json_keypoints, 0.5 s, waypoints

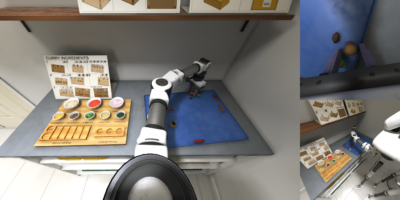R 835 -317 37, -1 1 -100, 86 51 0, 45. Base. Head 0 48. Camera 249 0 597, 67 0 -74, 0 -100 0
{"arm": {"points": [836.2, -318.6, 157.1, 807.2, -333.7, 37.1, 863.6, -300.6, 37.2]}, "base": [0.0, 0.0, 0.000], "head": [0.000, 0.837]}

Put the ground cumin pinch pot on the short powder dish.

{"arm": {"points": [835.9, -318.2, 145.0, 814.9, -328.9, 25.0, 855.7, -304.8, 25.1]}, "base": [0.1, 0.1, 0.000], "head": [-0.002, 0.837]}
